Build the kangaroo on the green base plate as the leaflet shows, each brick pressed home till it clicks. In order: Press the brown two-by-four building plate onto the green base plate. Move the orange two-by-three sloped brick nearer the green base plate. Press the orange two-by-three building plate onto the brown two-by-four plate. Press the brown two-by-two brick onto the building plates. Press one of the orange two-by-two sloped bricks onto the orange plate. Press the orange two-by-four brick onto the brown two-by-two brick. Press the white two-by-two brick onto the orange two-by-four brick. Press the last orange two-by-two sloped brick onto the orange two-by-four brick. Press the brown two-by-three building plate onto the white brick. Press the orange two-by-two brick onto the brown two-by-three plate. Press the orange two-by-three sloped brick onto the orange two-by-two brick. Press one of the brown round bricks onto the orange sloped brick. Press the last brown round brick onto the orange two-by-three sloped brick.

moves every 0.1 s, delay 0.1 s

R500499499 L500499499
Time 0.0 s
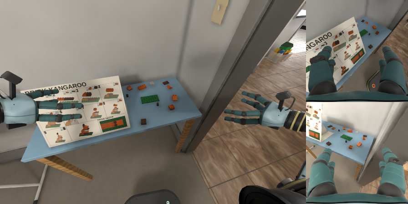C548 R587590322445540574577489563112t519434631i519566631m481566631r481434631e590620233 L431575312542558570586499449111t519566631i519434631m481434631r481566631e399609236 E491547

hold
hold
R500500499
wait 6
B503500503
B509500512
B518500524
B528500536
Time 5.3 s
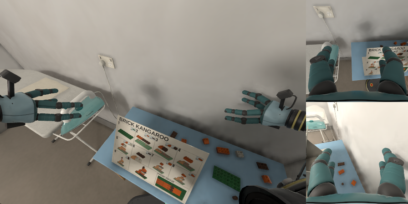C548 R587590322445540574577489563112t519434631i519566631m481566631r481434631e589619233 L431575312542558570586499449111t519566631i519434631m481434631r481566631e399608235 E491547

hold
hold
E497500
E481501
E453502
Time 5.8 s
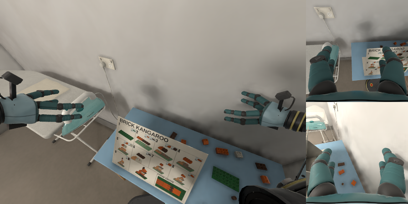C548 R586590323445540573576489564112t519434631i519566631m481566631r481434631e590620233 L430575311541558570587499450111t519566631i519434631m481434631r481566631e399609234 E491547

E419504
E389505
E369506
E362506
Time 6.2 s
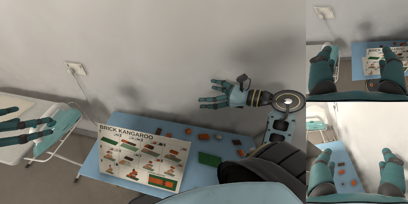C549 R548590346423540549549489586112t519434631i519566631m481566631r481434631e583620263 L406575281514558580599499483111t519566631i519434631m481434631r481566631e403608198 E471548

E369506
E390505
E421504
hold
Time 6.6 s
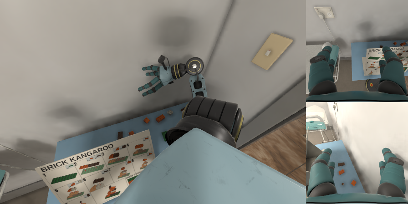C550 R481589352408540502498489599112t519434631i519566631m481566631r481434631e553619300 L393574223471558576593499537111t519566631i519434631m481434631r481566631e434608151 E439549

hold
hold
hold
hold
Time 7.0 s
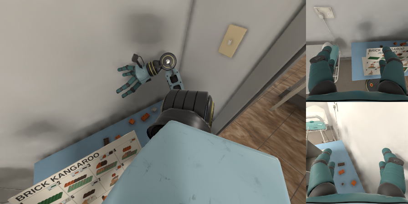C551 R468589349409540492487489599112t519434631i519566631m481566631r481434631e546619305 L394574212463558573589499546111t519566631i519434631m481434631r481566631e443608144 E433550

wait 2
Re507497501
Re523489503
Re538480505
Re545473507
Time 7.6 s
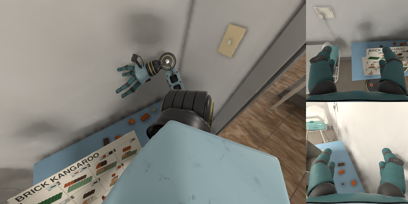C551 R468589349409540492487489599112t519434631i519566631m481566631r481434631e552616306 L395574212463558573589499546111t519566631i519434631m481434631r481566631e443608144 E433550

Re546468507
Re543464507
Re538464506
hold
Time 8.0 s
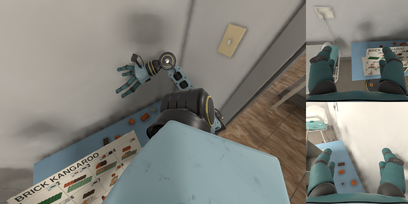C551 R468589349409540492487489599112t519434631i519566631m481566631r481434631e567604308 L394574212463558573589499546111t519566631i519434631m481434631r481566631e443608144 E433550

Re512487502
hold
hold
hold
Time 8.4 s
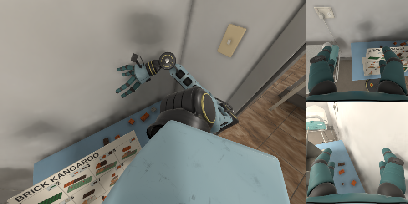C551 R468589349409540492487489599112t519434631i519566631m481566631r481434631e570601309 L394574212463558573589499546111t519566631i519434631m481434631r481566631e442608144 E433550

R501506500500501499500t500502500i500498500m500498500r500502500
R502514500500502496500t500512500i500488500m500488500r500512500
R502528499500506490500
R502540497500510484500t500511500i500489500m500489500r500511500
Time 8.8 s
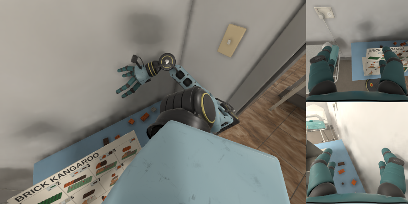C551 R469592349410543494488490599102t519441632i519560632m481560632r481440632e571600307 L394574212463558573589499546111t519566631i519434631m481434631r481566631e442608144 E433550

R501553495500514479500t500511499i500490499m500490499r500510499
R499560493499517475500t500511497i500489499m500489499r500511499e503494502
R495564490497519472500t500511491i500489494m500489494r500511494e494499514
R490564488495522471500t500517483i500487487m500487487r500513487e483501530
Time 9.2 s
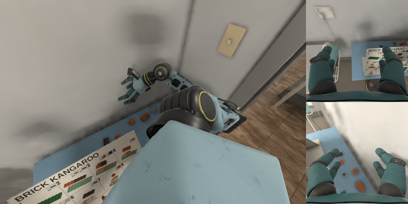C551 R468611348424564507503492600075t519456630i519547631m481547631r481453631e573598308 L394574212463558573589499547111t519566631i519434631m481434631r481566631e442608144 E433550

R484562484493524471500t500515484i500484483m500484483r500516483e473496549
R481560481491526471500t500511488i500486485m500486485r500514485
R479558478490527473500t500504495i500490489m500490489r500510489
R479557477489528475500i500496495m500496495r500504495e436517538
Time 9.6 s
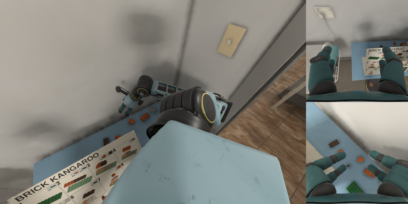C551 R463634342453587517529497596040t519473612i519529614m481529614r481471614e561598325 L394574212463558573588499547111t519566631i519434631m481434631r481566631e442608144 E433550

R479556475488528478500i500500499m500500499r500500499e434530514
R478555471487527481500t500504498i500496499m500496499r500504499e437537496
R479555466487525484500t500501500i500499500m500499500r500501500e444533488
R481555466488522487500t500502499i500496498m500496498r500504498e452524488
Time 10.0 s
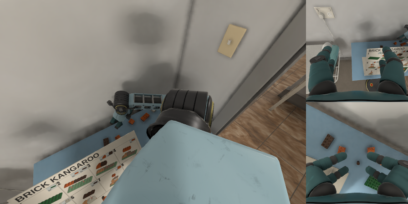C551 R456655334484598514559499581035t519475610i519526611m481526611r481474611e539609327 L395574212463558572588499547111t519566631i519434631m481434631r481566631e443608144 E433550

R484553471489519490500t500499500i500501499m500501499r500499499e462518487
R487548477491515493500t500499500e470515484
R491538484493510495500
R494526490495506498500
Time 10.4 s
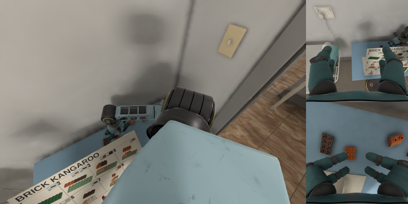C551 R450673324499600503575499566035t519474610i519525610m481525610r481475610e527615323 L395574212463558573588499547111t519566631i519434631m481434631r481566631e443608144 E433550

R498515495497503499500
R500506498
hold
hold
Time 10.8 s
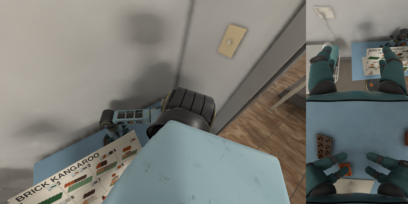C551 R449679322501600500578500563036t519474611i519526610m481526610r481474610e525616321 L395574212463558573589499547111t519566631i519434631m481434631r481566631e443608144 E433550

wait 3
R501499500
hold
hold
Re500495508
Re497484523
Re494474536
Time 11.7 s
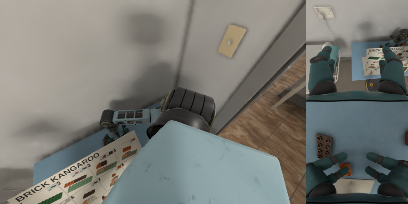C551 R449679322500600500578500563036t519474611i519526610m481526610r481474610e525614324 L395574212463558573589499546111t519566631i519434631m481434631r481566631e443608144 E433550

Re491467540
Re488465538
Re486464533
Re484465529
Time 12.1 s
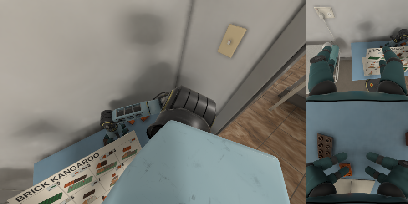C551 R449679322500600501577499563036t519474611i519526610m481526610r481474610e521603337 L395574212463558573589499547111t519566631i519434631m481434631r481566631e443608144 E433550

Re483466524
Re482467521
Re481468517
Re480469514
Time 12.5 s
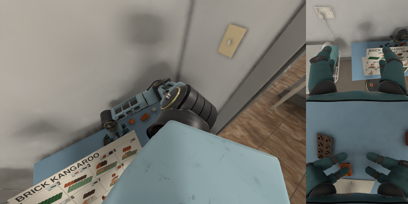C551 R449679322500600500577500563036t519474611i519526610m481526610r481474610e515591344 L395574212463558573589499547111t519566631i519434631m481434631r481566631e443608144 E433550

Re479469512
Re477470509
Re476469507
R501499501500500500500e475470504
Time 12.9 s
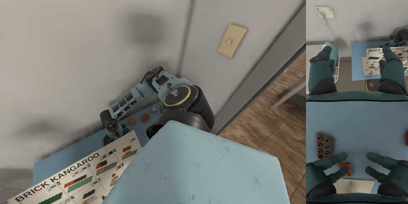C551 R449679322500600500577500563036t519474611i519526610m481526610r481474610e507581348 L395574212463558573589499547111t519566631i519434631m481434631r481566631e443608144 E433550

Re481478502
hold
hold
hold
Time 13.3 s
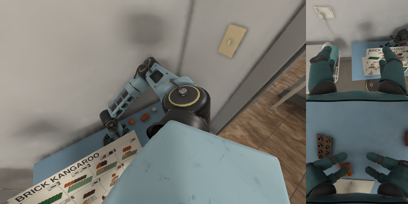C551 R450678322500600500578500563036t519474611i519526610m481526610r481474610e503575349 L395574212463558573589499546111t519566631i519434631m481434631r481566631e443608144 E433550

hold
R497496496500502500500
R492494492500504501500
R482492485501510501500
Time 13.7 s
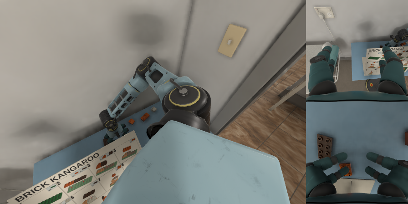C551 R448677321500600500579500562036t519474611i519526610m481526610r481474610e502575348 L395574212463558573589499546111t519566631i519434631m481434631r481566631e443608144 E433550

R472492481501516501500
R463494481501519500500
R460497485500519500500
R468502491499515500500
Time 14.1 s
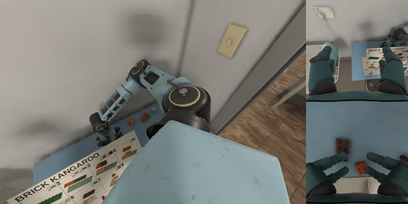C551 R437676315500600501590500544036t519474611i519526610m481526610r481474610e493577344 L395574212463558573588499547111t519566631i519434631m481434631r481566631e443608144 E433550

R480506497499510500500
R491506499
hold
hold
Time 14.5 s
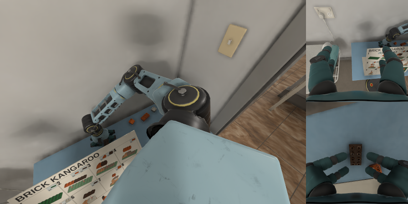C551 R431677314501600500593500536036t519474611i519526610m481526610r481474610e489580341 L395574212463558573589499546111t519566631i519434631m481434631r481566631e443608144 E433550

hold
R501505500
R500510500
R501516500
R501518500501500501500
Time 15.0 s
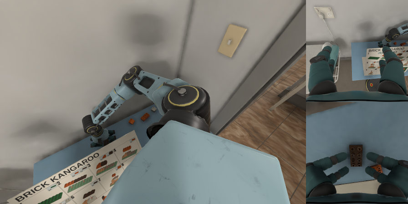C551 R431680314500600500593500536036t519474611i519526610m481526610r481474610e489581340 L395574212463558573589499546111t519566631i519434631m481434631r481566631e443608144 E433550

R501516500
R501512500
R501507500
hold
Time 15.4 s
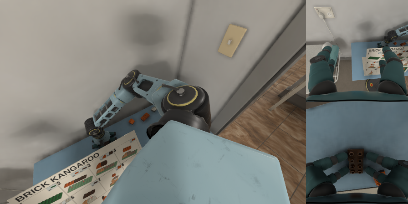C551 R431685315500600501593500536035t519474610i519526610m481526610r481474610e488584338 L395574212463558573589499546111t519566631i519434631m481434631r481566631e443608144 E433550

Rm500501501r500499501
Ri500501501
Rt500499501
Rt500504499i500496499m500496499r500504499
R501500500
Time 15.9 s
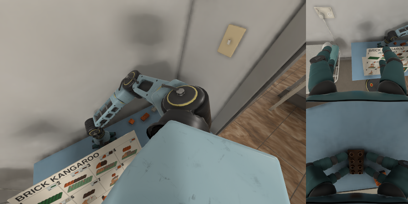C551 R431685315499600501593500536035t519475610i519526610m481525610r481475610e487584338 L395574212463558573589499546111t519566631i519434631m481434631r481566631e443608144 E433550

R501497500
R501496500t500505500i500495500m500495500r500505500
Rt500505500i500495500m500495500r500505500
Rt500505500i500495500m500495500r500505500
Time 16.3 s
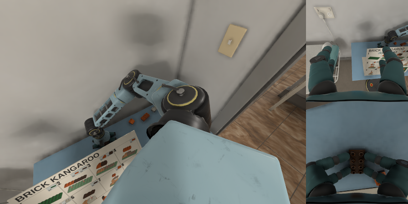C551 R431684314500600501593500536023t519481609i519520609m481520609r481480609e488583338 L395574212463558573589499546111t519566631i519434631m481434631r481566631e443608144 E433550

Rt500500499i500499500m500501500r500502500
Rt500504498i500495497m500495497r500505497
Ri500495497
Rt500504498i500494497m500494497r500505497
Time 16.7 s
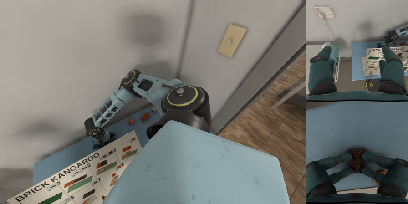C551 R431684315500600501593500536020t519482609i519518609m481518609r481482609e488583339 L395574212463558573589499546111t519566631i519434631m481434631r481566631e443608144 E433550

Ri500493496r500506497
Rt500505498m500493497
Rt500505497i500492495m500492496r500507496
hold
Rt500506497i500491495m500491495r500508495
Rt500507496i500490494m500490494r500509494
hold
R501499500i500489493m500489494r500510494
R501497500t500508495i500488492m500488493r500511493
R502492500
R505486501i500487492m500487492r500512492
R512480503t500509494i500486491m500487491r500513491
R520476505
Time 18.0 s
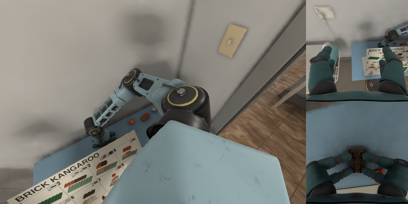C551 R432681315499600501593500537020t519482609i519518609m481518609r481482609e490581341 L395574212463558573589499546111t519566631i519434631m481434631r481566631e443608144 E433550

R528477508499503500500t500510493i500485489m500485490r500514490e522483518
R534482509499506499500
R537487510499510499500
R539491510500514499500t500511493i500484488m500484489r500516489
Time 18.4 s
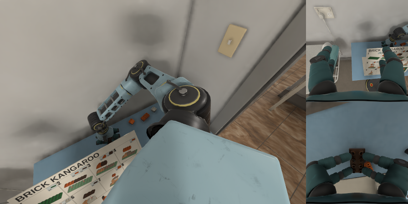C551 R441674317499600500595501532020t519482609i519518609m481518609r481482609e500575347 L395574212463558573589499546111t519566631i519434631m481434631r481566631e443608144 E433550

R539493511500516500500t500511492i500483487m500483488r500516488
R540495510500518500500
R540496511500519499500
R539497510500520499500
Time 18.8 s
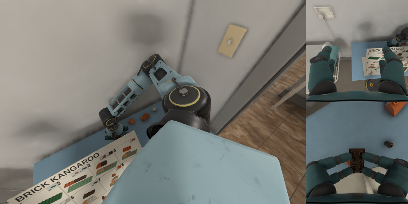C551 R455671321499600501599501513020t519482609i519518609m481518609r481482609e512572351 L395574212463558573589499546111t519566631i519434631m481434631r481566631e443608144 E433550

R539498511500521499500
R539498510499522500500
R540499511499522500500
R539499510500522500500
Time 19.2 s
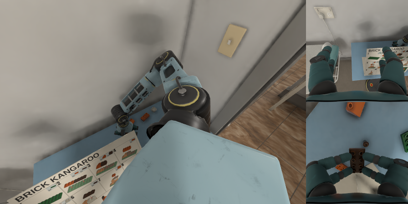C551 R468670325499600500599501488020t519482609i519518609m481518609r481482609e526570353 L395574212463558573589499546111t519566631i519434631m481434631r481566631e443608144 E433550

R540500510500522499500
R539501510500523500500
R539502511500523500500
R539502511500523500500
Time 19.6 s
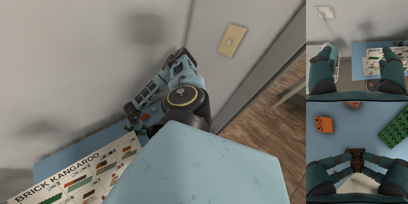C551 R482671329499600500592501461020t519482609i519518609m481518609r481482609e538566352 L395574212463558573589499546111t519566631i519434631m481434631r481566631e443608144 E433550

R540503511500523499500
R539503510500522499500
R539504510500522499500
R539505510500522500500t500512492i500482487m500482487r500517488
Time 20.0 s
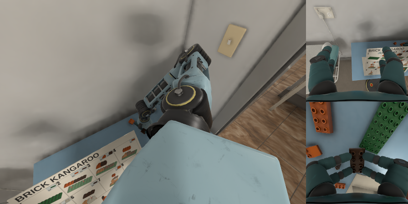C551 R495672333500600500578500437020t519482609i519518609m481518609r481482609e548562349 L395574212463558573589499546111t519566631i519434631m481434631r481566631e443608144 E433550

R539506510500522500500
R538508510500521500500
R537511510500519500500
R535514509500516500500
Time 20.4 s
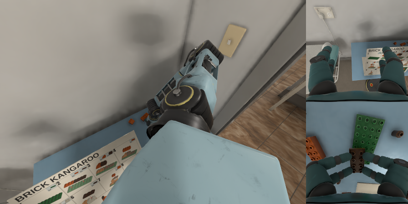C551 R508674336500600500559500419020t519483609i519518609m481518609r481483609e554558346 L395574212463558573589499546111t519566631i519434631m481434631r481566631e443608144 E433550

R527515507500510500500
R517515504
R508510501
hold
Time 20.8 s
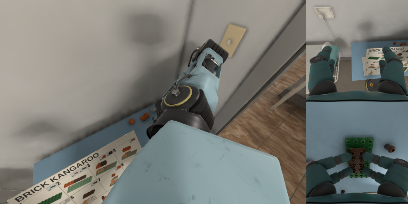C551 R517680339500600500549500413020t519483609i519518609m481518609r481483609e554559346 L394574212463558573589499546111t519566631i519434631m481434631r481566631e442608144 E433550

hold
R501500499
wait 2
R500501497
R499502496500500499500
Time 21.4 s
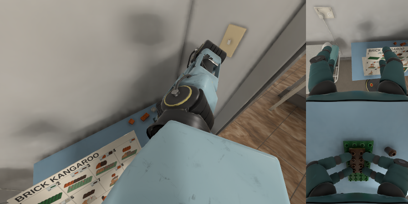C551 R517681339500600500549500413020t519483609i519518609m481518609r481483609e554559346 L394574212463558573589499546111t519566631i519434631m481434631r481566631e443608144 E433550

R499502496
R499502497
R500503499
R501503499
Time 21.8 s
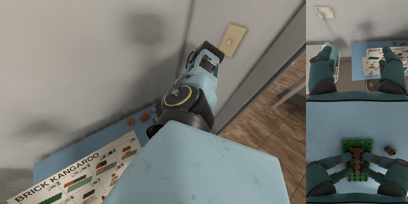C551 R517681338501600500549500413020t519483609i519518609m481518609r481483609e553560347 L394574212463558573589499546111t519566631i519434631m481434631r481566631e443608144 E433550

R501505499
R501509499
R501513500
R501516499
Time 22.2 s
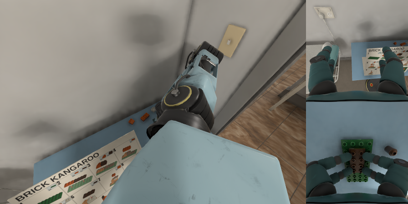C551 R517682338500600500549500413020t519483608i519518609m481518609r481483609e551561348 L394574212463558573589499546111t519566631i519434631m481434631r481566631e443608145 E433550

R501514499
hold
Rt500510495i500487492m500487492r500511493
Rt500506497i500491496m500493497r500507496
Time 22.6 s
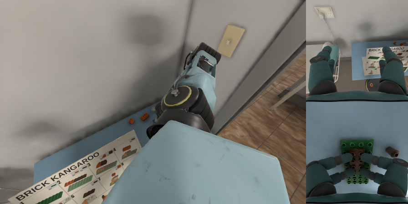C551 R517683339500600501549500413013t519485606i519514605m481513605r481487605e551561349 L394574212463558573589499546111t519566631i519434631m481434631r481566631e443608145 E433550

Rt500504499i500494498m500496499r500504499
R501510500t500502500i500497500m500498500r500502500
R501506500t500501500i500499500m500499500r500501500
R501501500500500500500t500499500i500501500m500501500r500499500
R501500500t500497500i500503500m500503500r500497500
